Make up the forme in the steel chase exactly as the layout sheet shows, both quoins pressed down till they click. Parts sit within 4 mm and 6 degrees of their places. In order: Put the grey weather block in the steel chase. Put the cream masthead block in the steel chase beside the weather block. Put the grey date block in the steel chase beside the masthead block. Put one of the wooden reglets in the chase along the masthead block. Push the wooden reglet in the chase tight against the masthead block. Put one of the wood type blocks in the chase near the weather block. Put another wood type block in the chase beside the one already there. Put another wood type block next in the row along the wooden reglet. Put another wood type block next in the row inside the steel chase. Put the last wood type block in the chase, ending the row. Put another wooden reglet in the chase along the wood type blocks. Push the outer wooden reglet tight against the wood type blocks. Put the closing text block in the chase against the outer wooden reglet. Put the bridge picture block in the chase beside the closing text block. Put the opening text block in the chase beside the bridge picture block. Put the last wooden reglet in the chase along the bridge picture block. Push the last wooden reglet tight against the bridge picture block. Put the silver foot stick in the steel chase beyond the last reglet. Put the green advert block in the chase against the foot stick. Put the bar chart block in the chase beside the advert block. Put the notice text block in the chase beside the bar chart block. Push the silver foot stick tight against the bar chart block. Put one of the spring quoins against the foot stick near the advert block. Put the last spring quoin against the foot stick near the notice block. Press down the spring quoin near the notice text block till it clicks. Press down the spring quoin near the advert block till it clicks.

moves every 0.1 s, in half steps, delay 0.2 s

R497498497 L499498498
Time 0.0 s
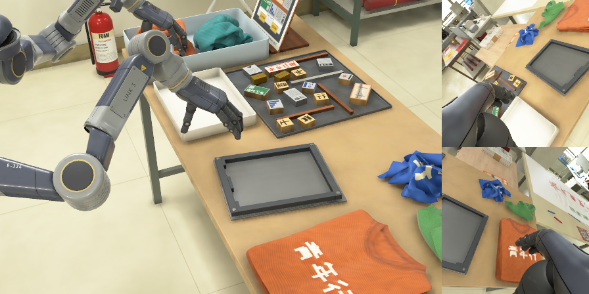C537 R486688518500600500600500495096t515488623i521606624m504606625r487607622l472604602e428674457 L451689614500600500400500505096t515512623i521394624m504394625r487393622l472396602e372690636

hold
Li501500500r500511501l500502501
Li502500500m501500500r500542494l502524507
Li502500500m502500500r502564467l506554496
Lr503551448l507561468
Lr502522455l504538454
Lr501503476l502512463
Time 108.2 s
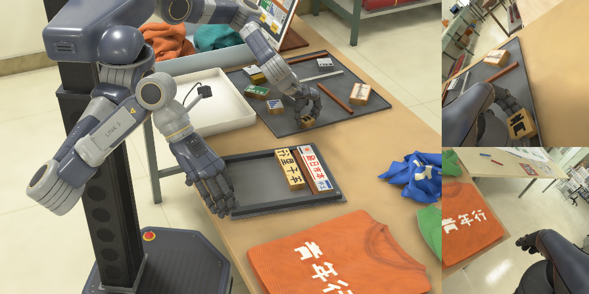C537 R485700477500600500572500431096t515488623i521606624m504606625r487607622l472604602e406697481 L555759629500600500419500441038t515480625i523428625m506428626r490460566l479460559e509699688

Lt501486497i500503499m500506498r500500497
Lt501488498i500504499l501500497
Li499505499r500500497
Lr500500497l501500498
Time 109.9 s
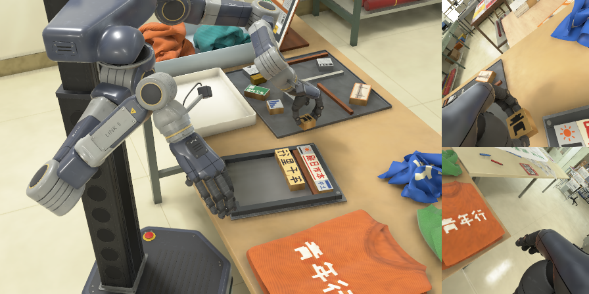C537 R486700476500600500572500431096t515488623i521606624m504606625r487607622l472604602e406697481 L550742598500600500410500456036t515479624i523428625m506428625r490458556l478458551e524693664

L481498382498518500500e512492398
L481498382498518500500e504490398
L480498384498518500500e495490400
L481500389498518500500e488488403
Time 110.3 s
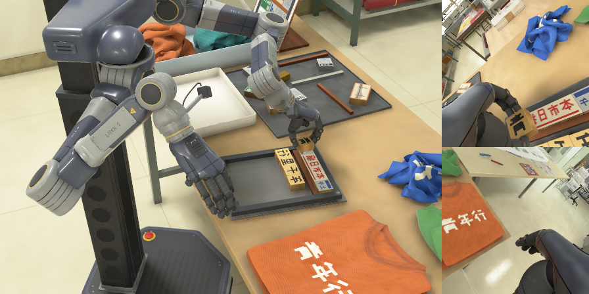C537 R485700476500600500572500431096t515488623i521606624m504606625r487607622l472604602e406697481 L546742571500600501405500469036t515479624i523428625m506428625r490457556l478458551e526692640

L482506395498516500500e483488409
L486514421498512500500e480498429
L493522461498508500500
L498522491
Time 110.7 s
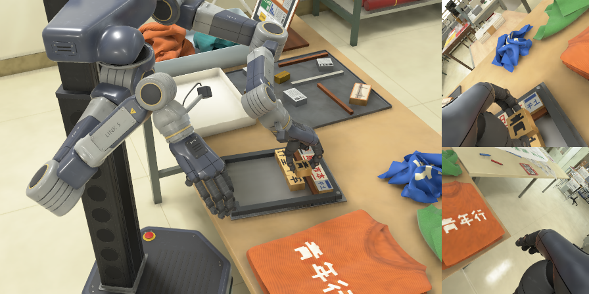C537 R485700476500600500572500431096t515488623i521606624m504606625r487607622l472604602e406696481 L542744548500600501402500480036t515479624i523428625m506428625r490457556l478458551e523690621

L500512502
hold
hold
Lt499490498i500505499
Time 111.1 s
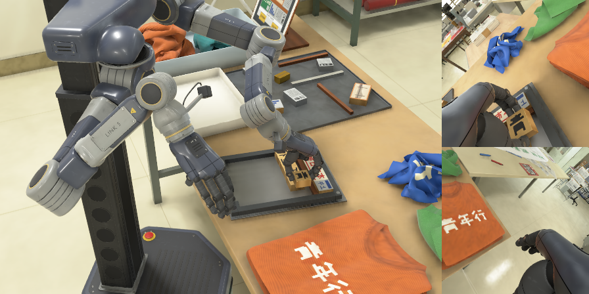C537 R485700477500600500572500431096t515488623i521606624m504606625r487607622l472604602e406696481 L542747546500600500402500481036t515479624i523428625m506428625r490457556l478458551e522691620

L500506500
L500518498
L500526498
L500528500
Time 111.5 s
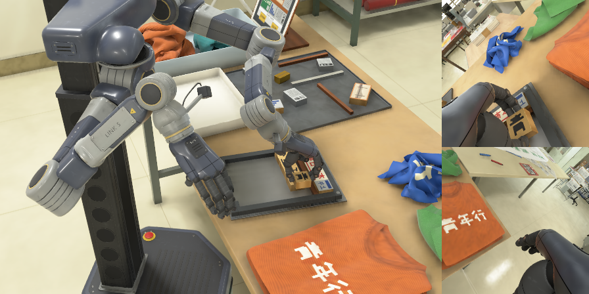C537 R485700476500600500572500431096t515488623i521606624m504606625r487607622l472604602e406696481 L542749546500600500402500481036t514479624i524428625m507428625r490457556l478458551e521692619

L497520503
L496508507
L496502507
L496504507t501489499
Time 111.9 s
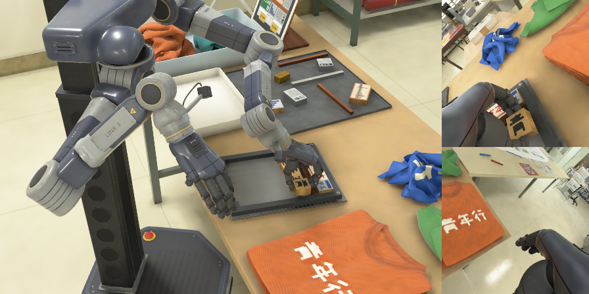C537 R485700476500600500572500431096t515488623i521606624m504606625r487607622l472604602e406696481 L542754546500600500402500481036t514479624i524428625m507428625r490457556l478458551e521695619

L499510506500498498500
L500512502
L498514501500500500500
L498514501
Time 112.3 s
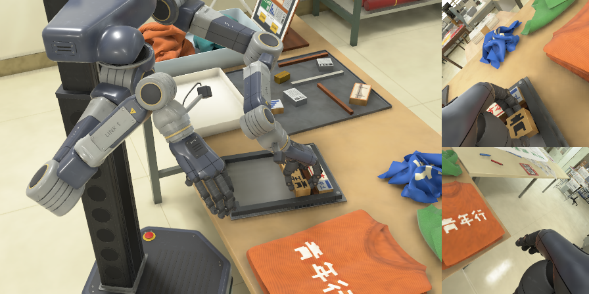C537 R485700476500600500572500431096t515488623i521606624m504606625r487607622l472604602e406696481 L542756547501600500402501480036t515479625i524428625m507428625r490457556l478458551e520696619

L500510500e499498496
hold
hold
L500500502
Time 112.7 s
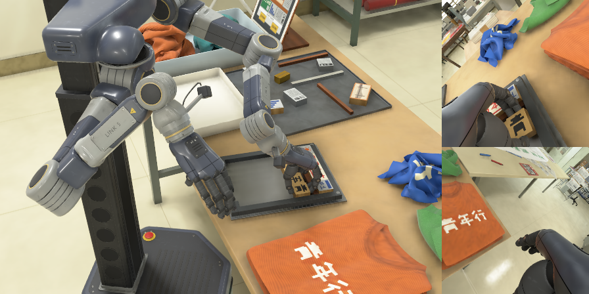C537 R485700477500600500572500431096t515488623i521606624m504606625r487607622l472604602e406696481 L542758546500600500402501480036t515479625i524428625m506428625r490457556l478458551e520696619

hold
Le495514503
Le485536505
Le474550504
Le468554503
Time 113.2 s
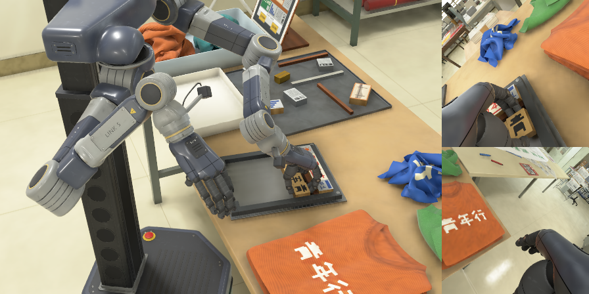C537 R485700476500600500572500431096t515488623i521606624m504606625r487607622l472604602e406696481 L542758546500600500402500481036t515479625i524428625m506428625r490457556l478458551e518700620

Le467552500
Le466548498
L498500501e462546495
Le461542493
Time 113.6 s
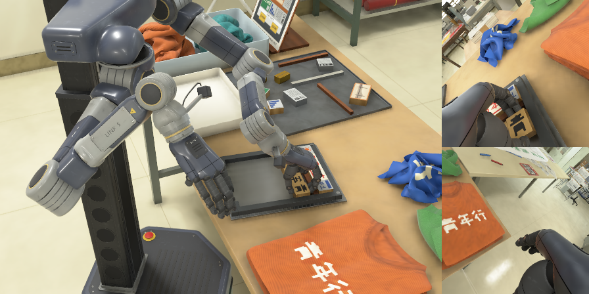C537 R485700477500600500572500431096t515488623i521606624m504606625r487607622l472604602e406696481 L542758546500600500402500481036t515479625i524428625m506428625r490457556l478458551e511711620

Le459538490
Le457534490
Le458530488
Le458528486
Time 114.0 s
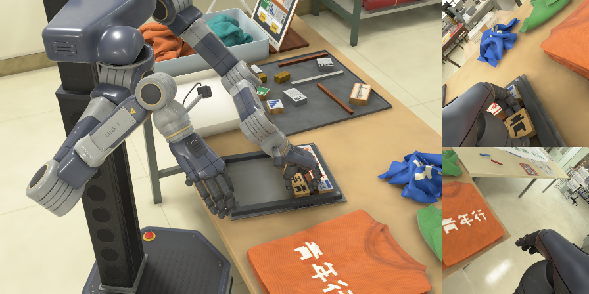C537 R485700476500600500572500431096t515488623i521606624m504606625r487607622l472604602e406696481 L542758546500600500402500481036t515479625i524428625m507428625r490457556l478458551e502720618

Le459524484
Le459520484
Le459518482
Le459516482
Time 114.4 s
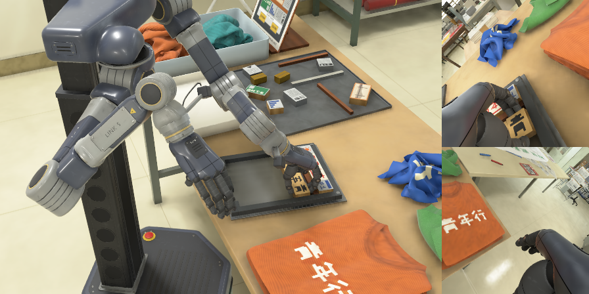C537 R485700476500600500572500431096t515488623i521606624m504606625r487607622l472604602e406696481 L542758546500600500402500481036t515479625i524428625m507428625r490457556l478458551e493725615

L500500502e460512480
Le472506487
hold
Lt501488497i500504500
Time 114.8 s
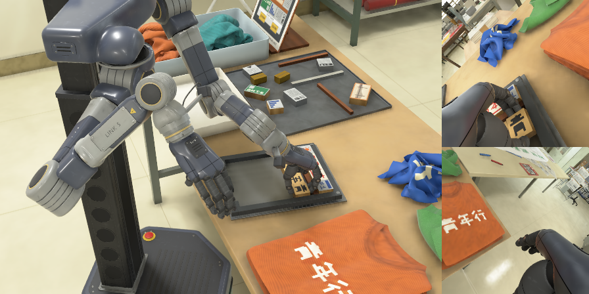C537 R485700476500600500572500431096t515488623i521606624m504606625r487607622l472604602e406696481 L542758546500600500402500481036t515479625i524428625m507428625r490457556l478458551e485728611

hold
hold
Lt500494499i500502499m500502499
Lt500500501i500500499m500501500
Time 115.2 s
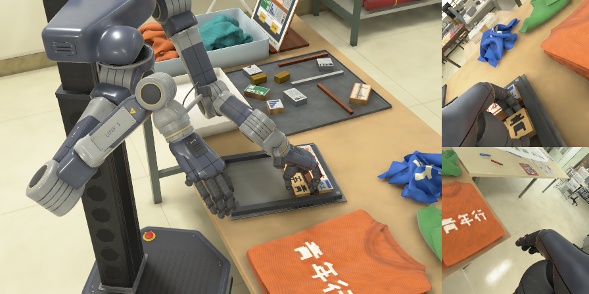C537 R485700477500600500572500431096t515488623i521606624m504606625r487607622l472604602e406696481 L542758546501600500402501481036t515479624i524428625m507428625r490457556l478458551e485728611

Lt500502501i500498500m500498500
Lt500502500i500497500m500497500
Lt500503499i500496500m500495500
Lt500505499i500496500m500493500r500501502l500501501
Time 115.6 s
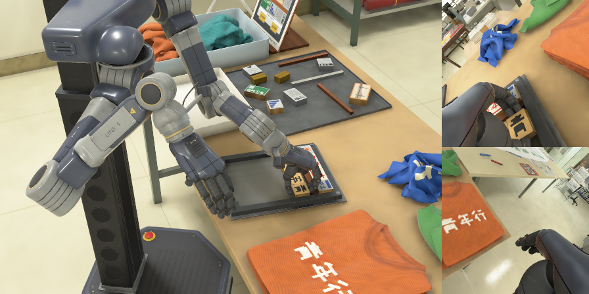C537 R485700477500600500572500431096t515488623i521606624m504606625r487607622l472604602e406696481 L542758546501600500402501481040t515482625i524427625m507428625r490457556l478458551e485728611

Lt500503500m500492501r500503503l501503503
Lm500491501r500502506l500502505
Li500498500r500501504l500501503
Lt500499500m500493501r500500503l500500502
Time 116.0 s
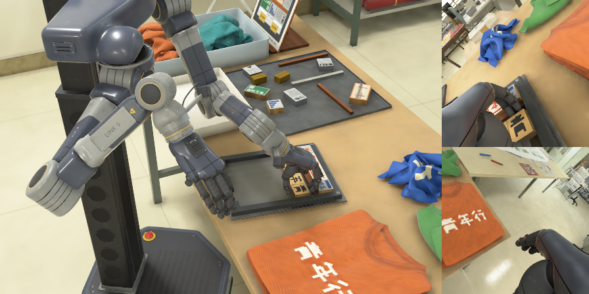C537 R485700476500600500572500431096t515488623i521606624m504606625r487607622l472604602e406696481 L542758546501600500402501481047t515486625i524423625m506424625r490460559l479461554e485728611

Li500499501m500493501r500500502l501500502
Lm500493501r500500502
L501498502m500493501r500500502
L501496504m500493501r500500502l500500502
L501480504r500500502
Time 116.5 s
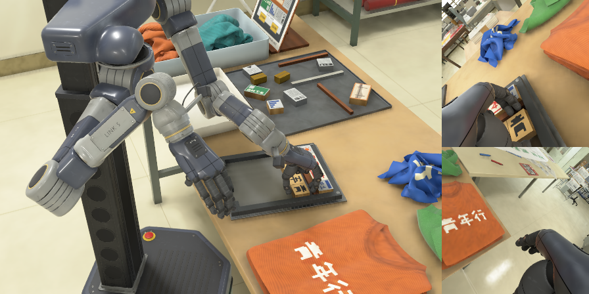C537 R485700477500600500572500431096t515488623i521606624m504606625r487607622l472604602e406696481 L542758546501600500402501481048t515485625i524422626m506422625r490460563l479461557e485728611

L501458504m500494501r500500502l500500502
L501438521500494500500m500500501
L503428554500486500500m500505500
L508442586500478500500
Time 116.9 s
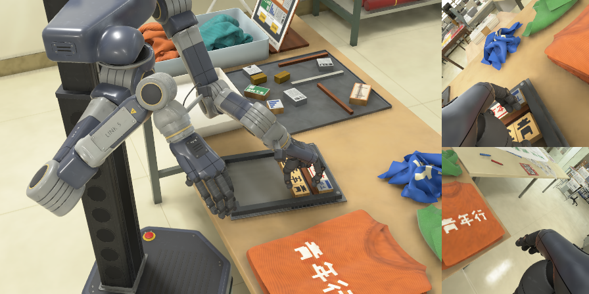C537 R486700476500600500572500431096t515488623i521606624m504606625r487607622l472604602e406696481 L542750548500600500402500479051t515485625i524422626m506416626r490460566l478461559e486726610

L510474611500470500500m500504499
L511494624500466500500
L513500626500466500500
L513500626502466500500
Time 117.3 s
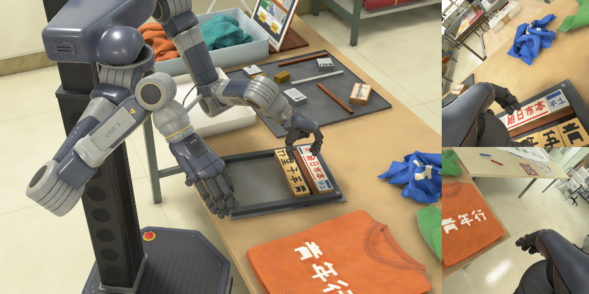C537 R485700477500600500572500431096t515488623i521606624m504606625r487607622l472604602e406696481 L545742571501600499409500459048t515485625i524422626m506421625r490460566l478461559e486731618

L512500628502466500500
L513500626500466500500
L513502626500466500500
L515500627502466500500
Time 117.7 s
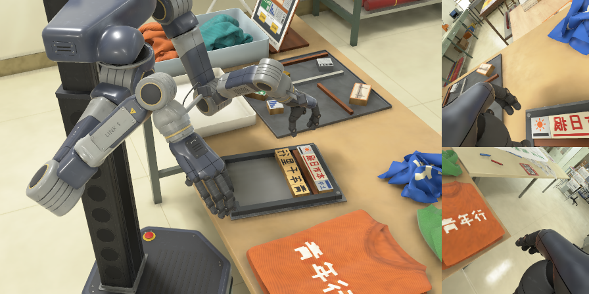C537 R485700477500600500572500431096t515488623i521606624m504606625r487607622l472604602e406697481 L548742598501600499422500437048t515485625i524422626m506421625r490460566l478461559e482736628

L513500626502466500500
L513500625500466500500
L513500625500466500500
L513500626502466500500
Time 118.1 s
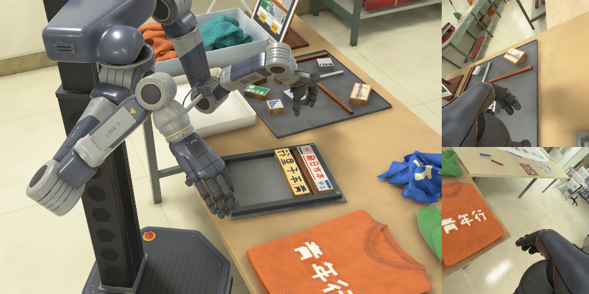C537 R485700477500600500572500431096t515488623i521606624m504606625r487607622l472604602e406697481 L552742626500600499442500419048t515485625i524422626m506421625r490460566l478461559e481738635

L513500625502466500500
L513498625500466500500
L513498625500466498500
L513500625502466499500
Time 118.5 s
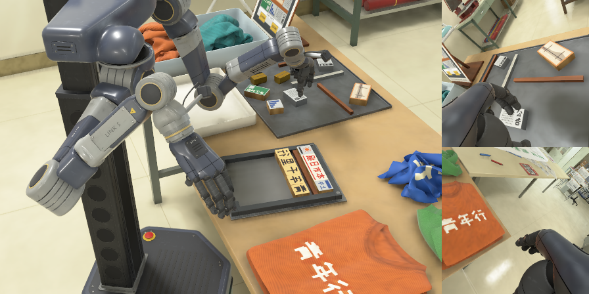C537 R485700477500600500572500431096t515488623i521606624m504606625r487607622l472604602e406697481 L555742654500600499465499406048t515485625i524422626m506421625r490460566l478461559e483737639

L511500624502466500500
L513498625500466500500
L513498625500466498500
L513500625502466499500
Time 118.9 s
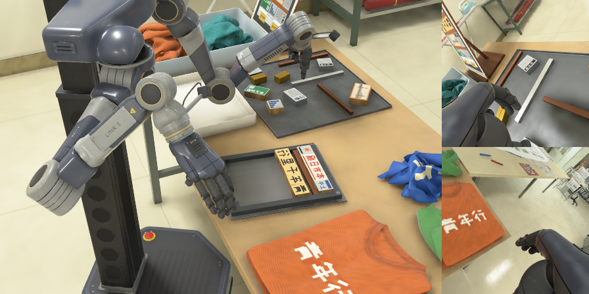C537 R485700477500600500572500431096t515488623i521606624m504606625r487607622l472604602e406697481 L558742682500600499491499400048t515485625i524422626m506421625r490460566l478461559e491734644

L513500625502466499500
L513498625500466498500
L513498625500466498500
L514508614502470499500
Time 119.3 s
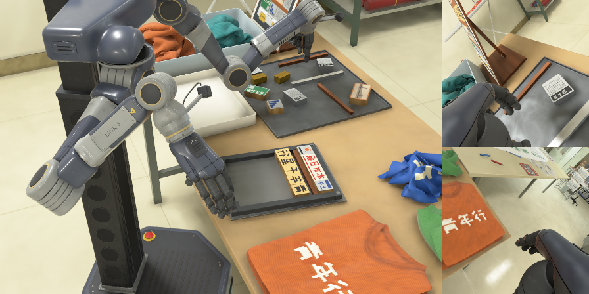C537 R485700477500600500572500431096t515488623i521606624m504606625r487607622l472604602e406697481 L561742709500600499517499401048t515485625i524422626m506421625r490460566l478461559e503726652

L511522601502474500500
L507534572502480500500
L505538532
L501530504
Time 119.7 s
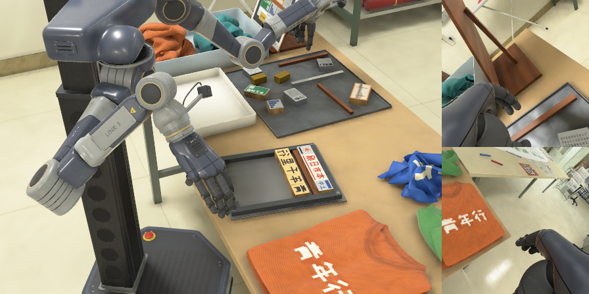C537 R485700477500600500572500431096t515488623i521606624m504606625r487607622l472604602e406697481 L564747731499600499537500407048t515485625i524422626m506421625r490460566l478461559e511716664

L499512496500500498500
hold
hold
hold
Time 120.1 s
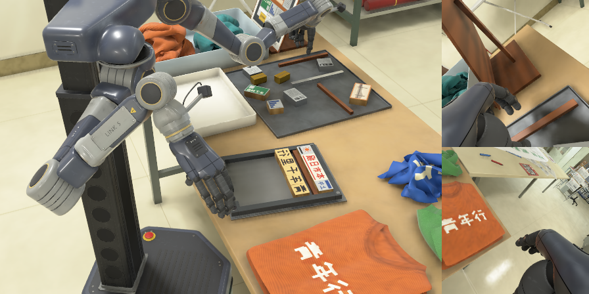C537 R485700477500600500572500431096t515488623i521606624m504606625r487607622l472604602e406697481 L564751732500600500537500407048t515485625i524422626m506421625r490460566l478461559e510716664

hold
L498500500
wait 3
L498512500t500492500i500510500m500508500
L496522499t500498500i500502500m500501500
L496526499t500493499i499504499m500503499r500500499l500500499
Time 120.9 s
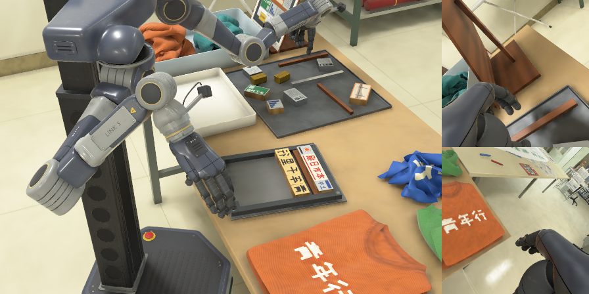C537 R485700477500600500572500431096t515488623i521606624m504606625r487607622l472604602e406697481 L564752732500600500537500407045t515483625i524424626m506423625r490460566l478461559e510717664

L498526501t500496500i500506499m500505500r500500501l501500500
L498524501i500506500m500505500
L498522500t500497500i500505500m500504500r500500501l500500501
L500518500t499500500i499500500m500501500
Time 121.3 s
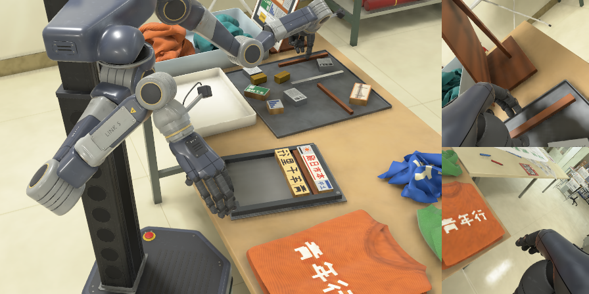C537 R485700477500600500572500431096t515488623i521606624m504606625r487607622l472604602e406697481 L564758732500600500537500407032t515477624i524431625m506429625r490460566l479461559e509718663

L498514500t500495499i500502499m500503499r500500499l500500499
L498510501t500498500i500501500m500503500l501500500
L500508502t500498500m500501500
L500504500t500494499i500503500m500502500r500500498l500500499
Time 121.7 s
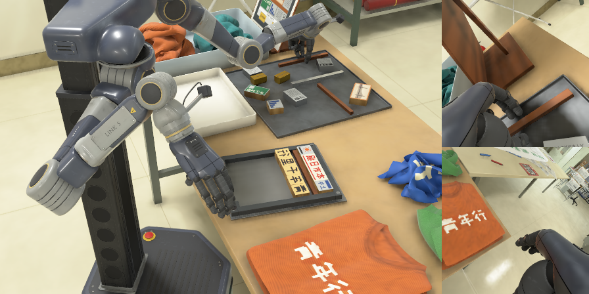C537 R485700477500600500572500431096t515488623i521606624m504606625r487607622l472604602e406697481 L564761732500600500537500407026t515474624i523433625m506432625r490460566l479461559e508718663

L498502500t500499500i500501500m500501500r500500501l499500500
Lt501495499i500502499m500503499r500500499l500500499
Lt500503500i500498500m500500501r500500501l500500501
Lt500499501i500503501m500503501
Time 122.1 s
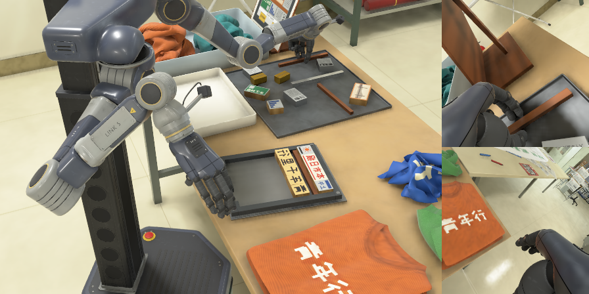C537 R485700477500600500572500431096t515488623i521606624m504606625r487607622l472604602e406697481 L564762732500600500537500407021t515471624i523435625m506434624r490460565l479461559e508718664

Lt500498501m500504501
Li500504500m500505500
Lt500495500i500507500m500506500
Lt500495500m500505500
Lt500495500i500506500m500505500
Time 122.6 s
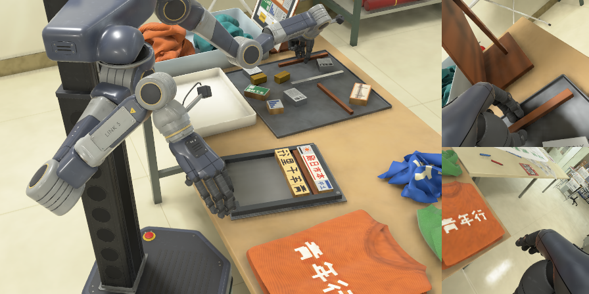C537 R485700477500600500572500431096t515488623i521606624m504606625r487607622l472604602e406697481 L564761732500600500537500407016t515469624i524438626m506439625r490460566l478461560e508718664

Lt500497500i500507499m500506500
Lt500498499i500504499m500502499
Lt500493498i499504498m500502498r500500499l501500499
Lt501488496i499504498m500503497r500500497l501500497
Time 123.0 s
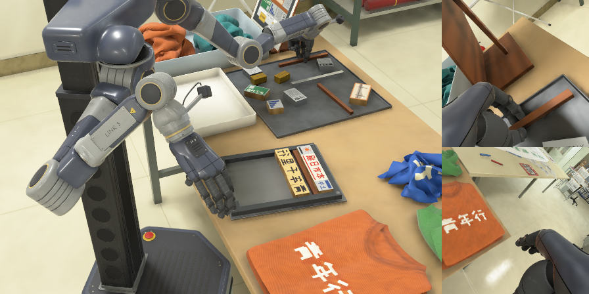C537 R485700477500600500572500431096t515488623i521606624m504606625r487607622l472604602e406697481 L564761732500600500537500407009t515467625i524443626m506443626r490460566l478461560e508718664

Lt501486496i498506498m500505498
Lr500500497l501500497
Lm499506498r500500497l501500497
Lm499506497
